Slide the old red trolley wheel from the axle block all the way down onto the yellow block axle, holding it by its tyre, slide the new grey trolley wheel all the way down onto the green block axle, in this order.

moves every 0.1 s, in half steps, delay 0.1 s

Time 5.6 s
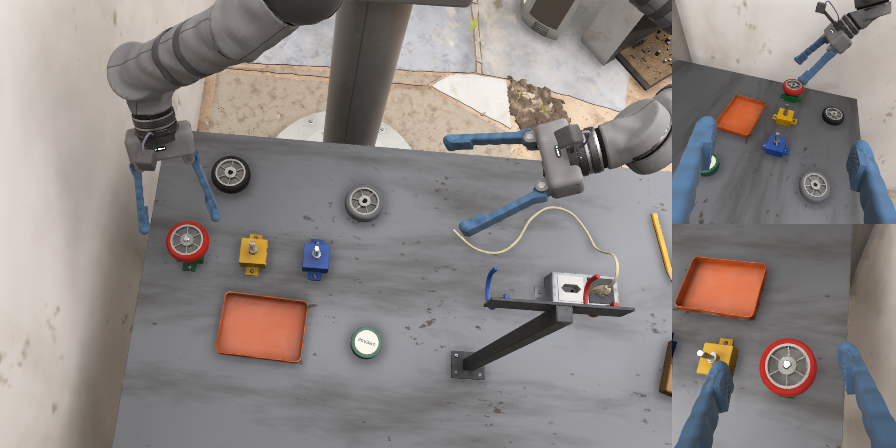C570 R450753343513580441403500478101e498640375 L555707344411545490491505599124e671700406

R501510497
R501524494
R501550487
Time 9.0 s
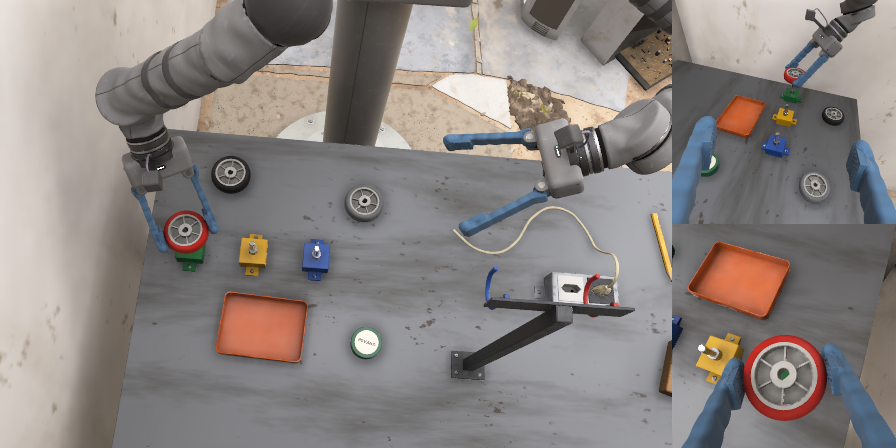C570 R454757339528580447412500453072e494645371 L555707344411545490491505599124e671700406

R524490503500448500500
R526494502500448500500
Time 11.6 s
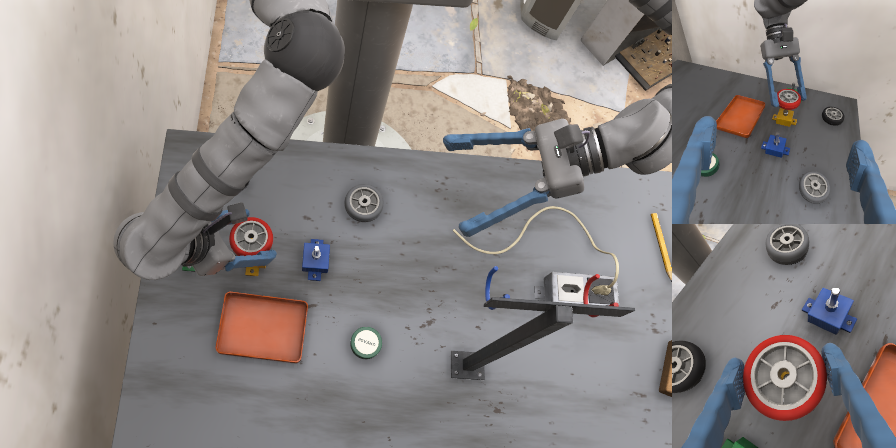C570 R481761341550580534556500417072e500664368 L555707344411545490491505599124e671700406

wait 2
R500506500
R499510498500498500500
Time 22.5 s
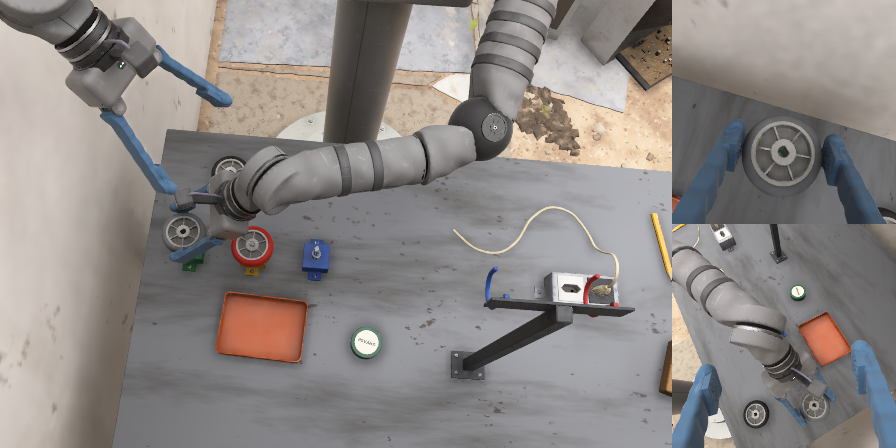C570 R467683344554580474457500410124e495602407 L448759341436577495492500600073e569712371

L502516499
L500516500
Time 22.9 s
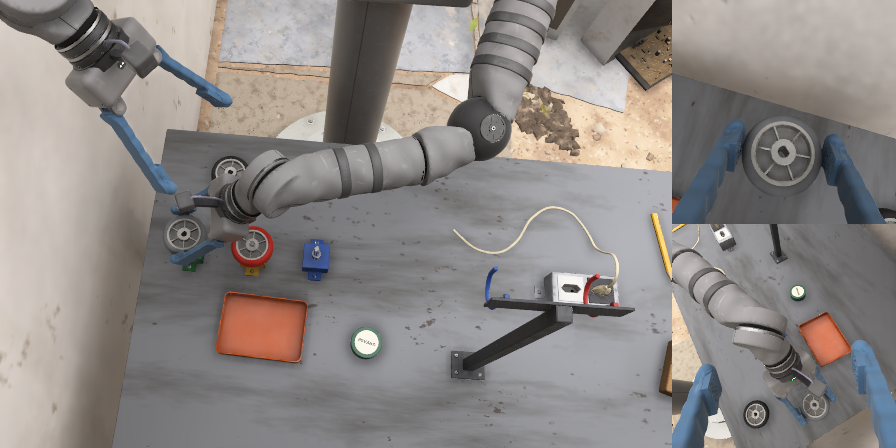C570 R467683344554580474457500410124e495602407 L448762341436577495492500600073e568714371

L500528500
L500532500
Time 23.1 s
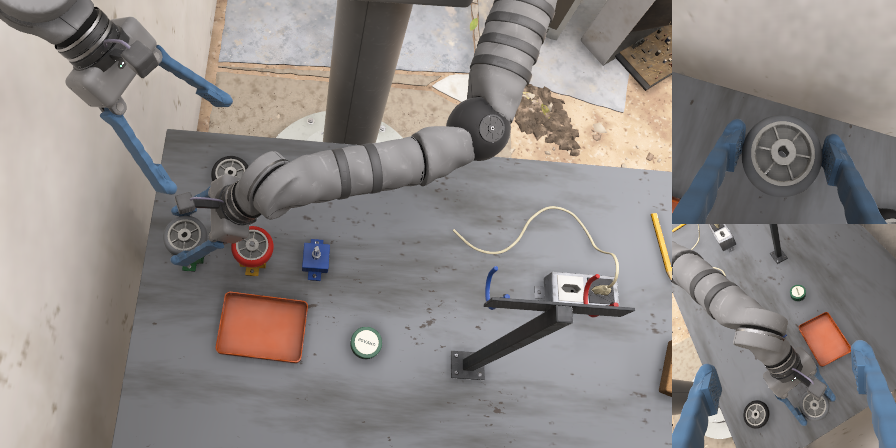C570 R467683344554580474457500410124e495602407 L448764341436577495492500600073e568715372

L500532500
L500526500
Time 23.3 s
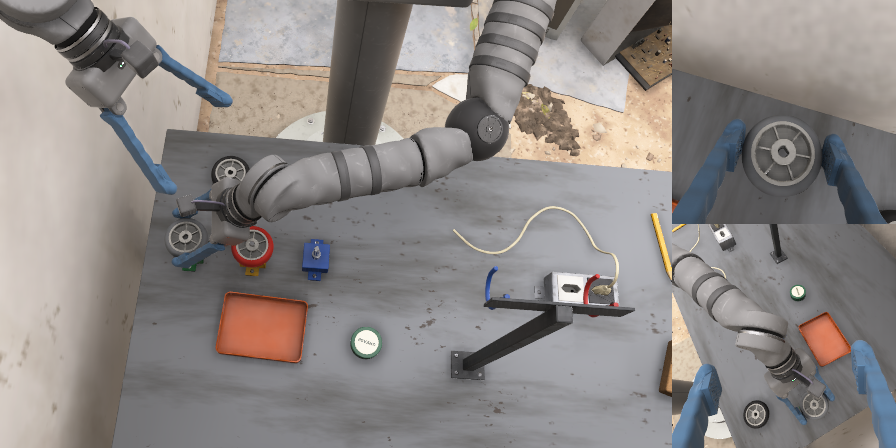C570 R467683344554580474457500410124e495602407 L448766341436577495492500600073e568716372

L500522500
L500516500
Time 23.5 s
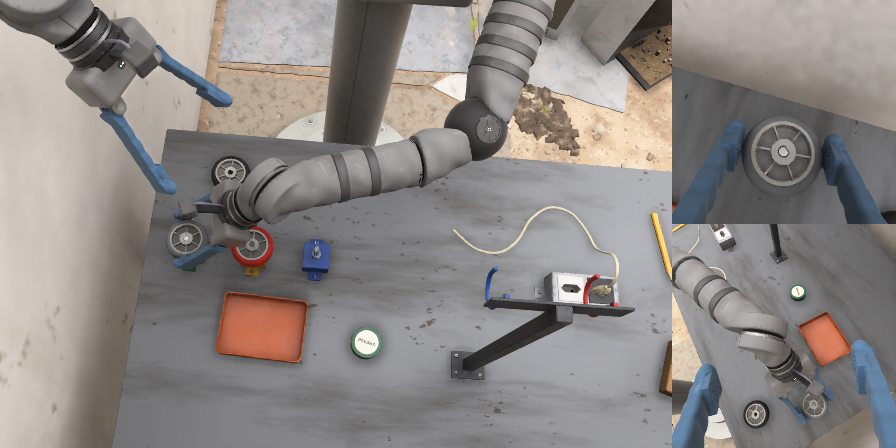C570 R467683344554580474457500410124e495602407 L448768341436577495492500600073e568717373

hold
hold
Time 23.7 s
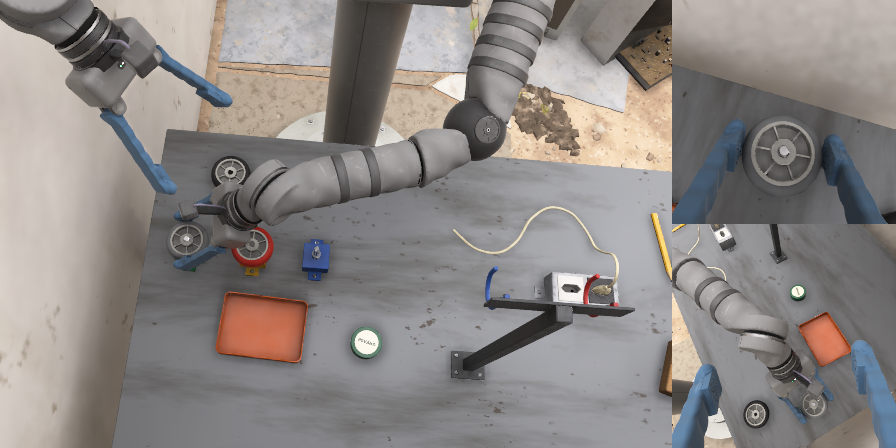C570 R467683344554580474457500410124e495602407 L448769341436577495492500600073e568717373

L500504500502498499527
hold
hold
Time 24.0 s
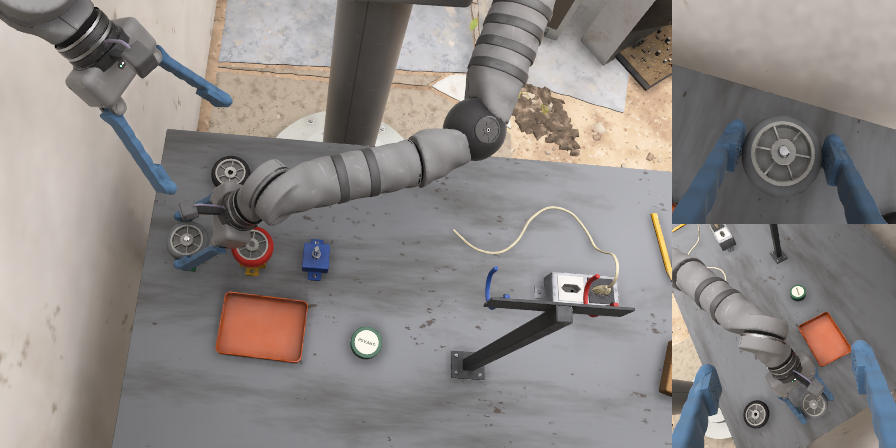C570 R467683344554580474457500410124e495602407 L448769341436577495491500600073e568717373

hold
hold
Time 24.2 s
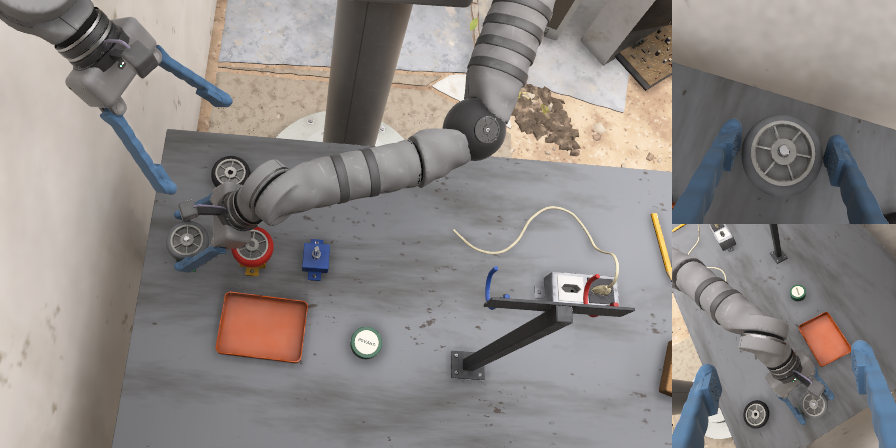C570 R467683344554580474457500410124e495602407 L448769341436577495491499600101e568717373

hold
L500498500
L502488499
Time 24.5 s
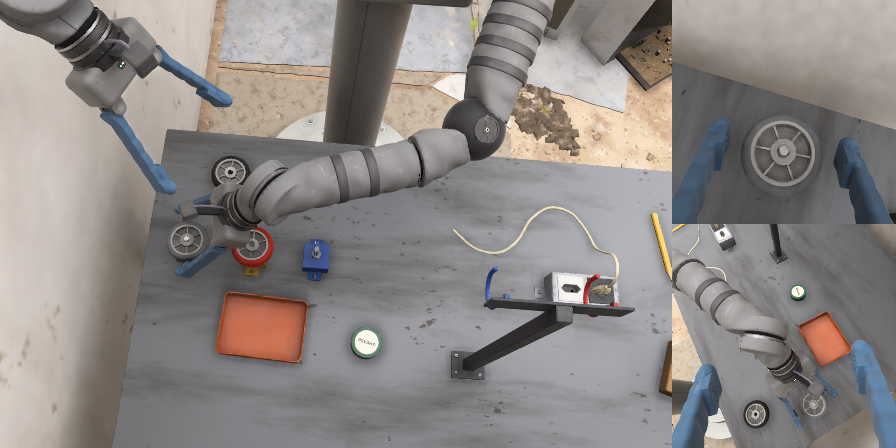C570 R467683344554580474457500410124e495602407 L448769341436577495491499600101e568717373

L507474500
L516448501
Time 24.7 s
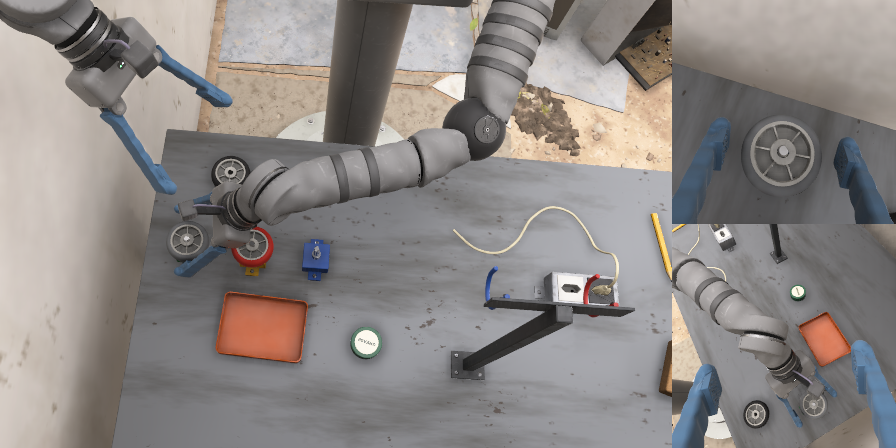C570 R467683344554580474457500410124e495602407 L448768341436577495491499600101e568717373

L525424505500502500508e531472479
L538400513
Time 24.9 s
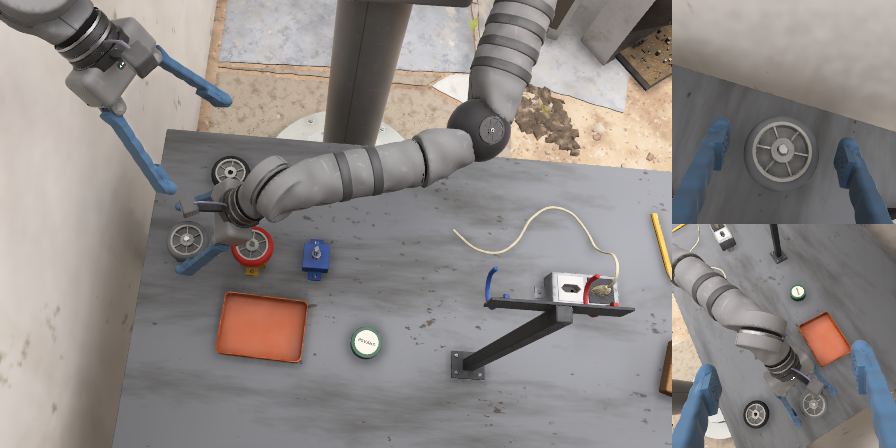C570 R467683344554580474457500410124e494602407 L450763341436577495491500600101e571715371

L549388522500502500516
L555392535500500500500
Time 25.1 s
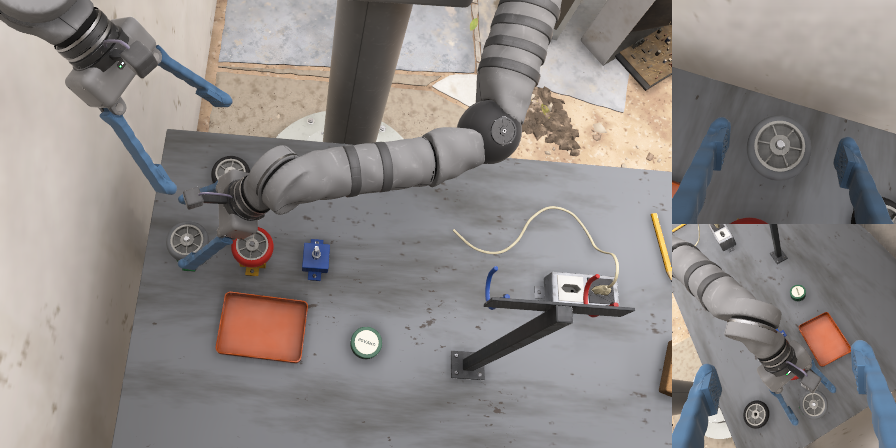C570 R467683344554580474457500410124e494602407 L453754342436577495492500600110e575711369

L557408541500500500515
L548434538
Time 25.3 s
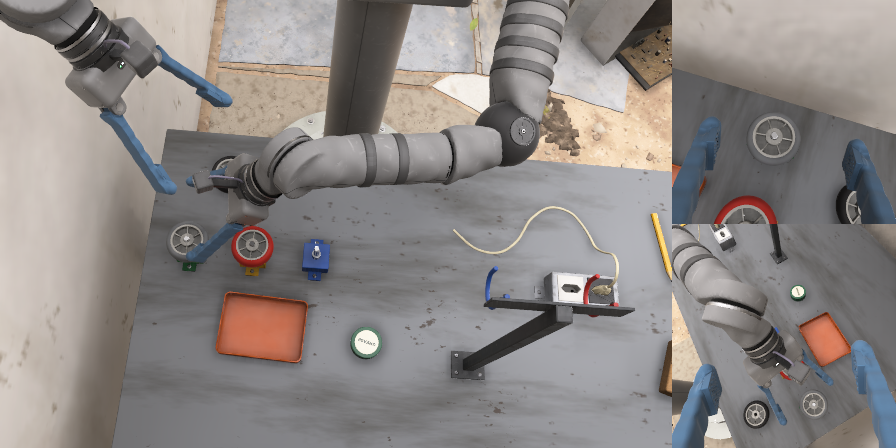C570 R467683344554580474457500410124e494602407 L458746345436577494491500600124e581708366

L534456528
L519476516
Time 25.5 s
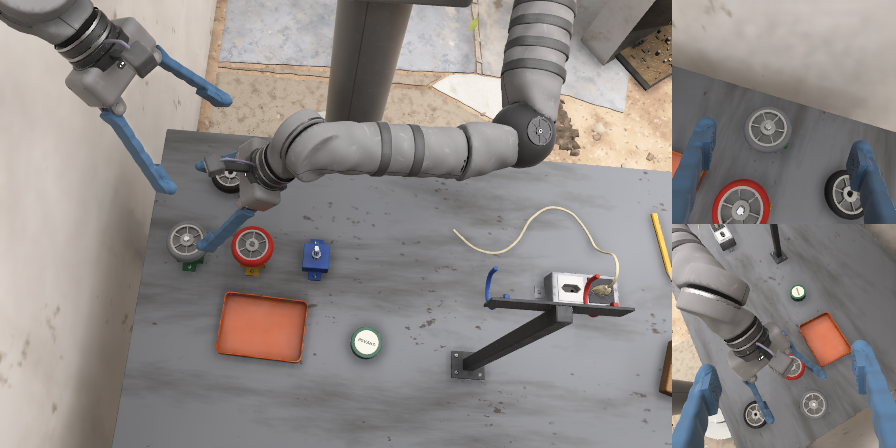C570 R467683344554580474457500410124e494602407 L461741348436577494491501600124e584706365

hold
hold
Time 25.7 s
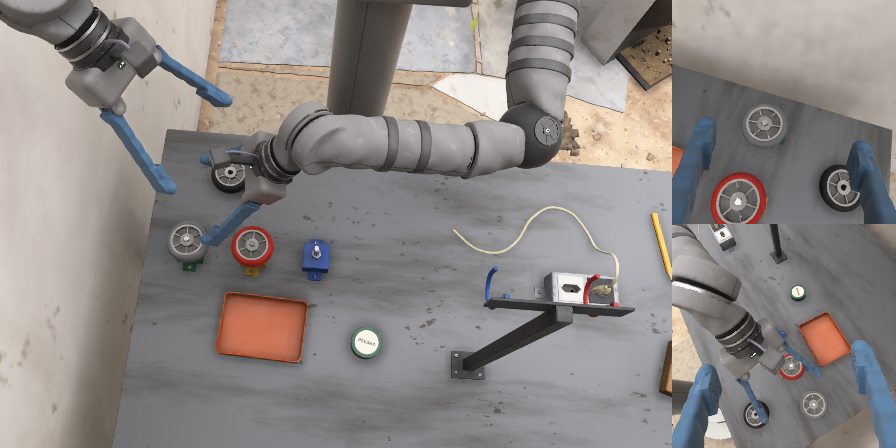C570 R467683344554580474457500410124e494602407 L462740349436577494491500600124e585706365

hold
hold
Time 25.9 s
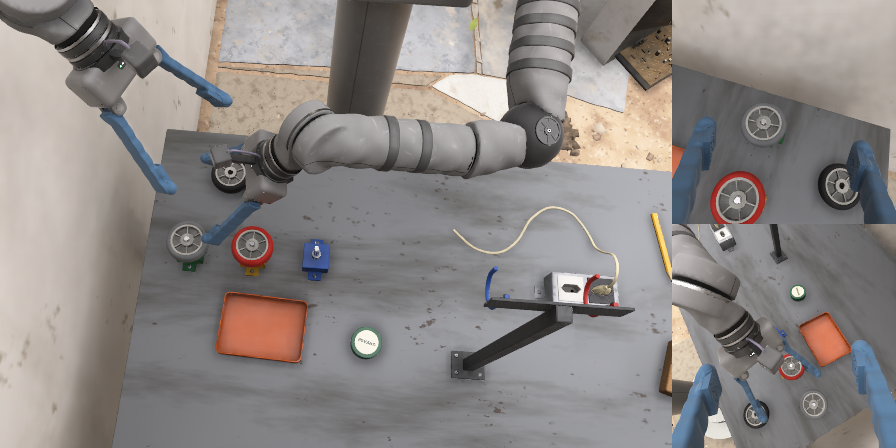C570 R467683344554580474457500410124e495602407 L463740349436577495491500600124e585705365

hold
hold
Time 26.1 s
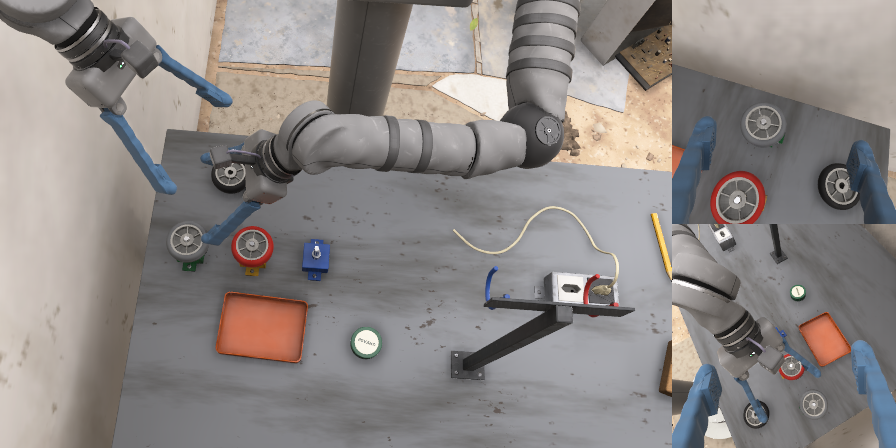C570 R467683344554580474457500410124e495602407 L463740349436577495491500600124e585705365

hold
hold
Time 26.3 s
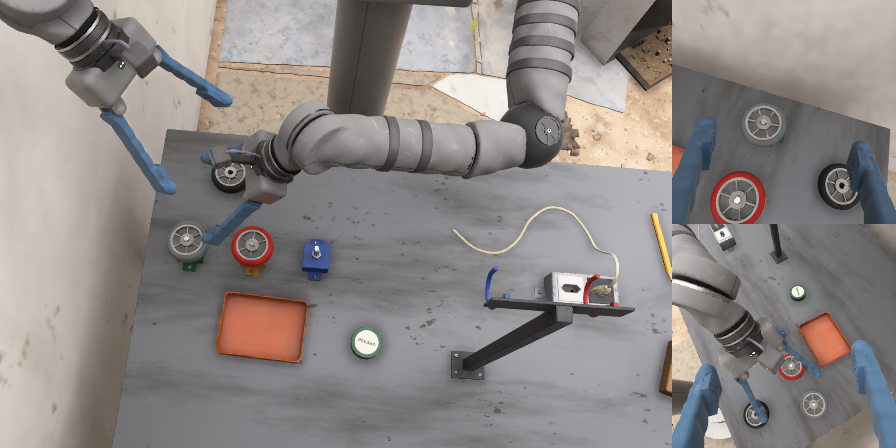C570 R467683344554580474457500410124e495602407 L463740349436577495492500600124e585705365

hold
hold
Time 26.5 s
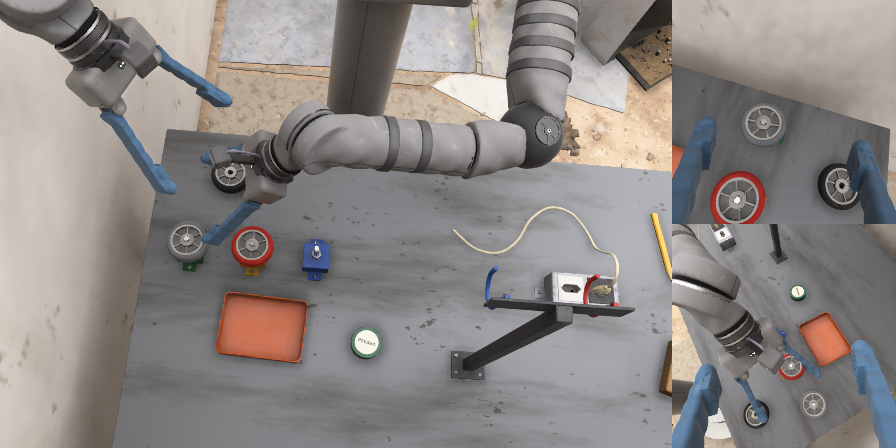C570 R467683344554580474457500410124e495602407 L463740349436577495492500600124e585705365

done
